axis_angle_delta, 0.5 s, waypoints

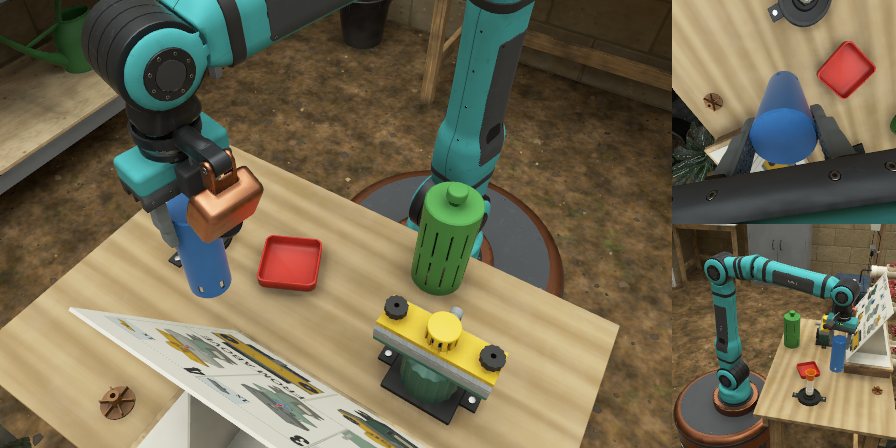R 588 -187 204, 0 0 -100, -96 27 0, 56. Camera 879 164 695, -57 -31 -76, -49 87 1

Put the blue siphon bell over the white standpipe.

position: -7.9 -8.5 9.5; rotation: -0.35 0.88 -0.32 0.2; gripper: 4.7
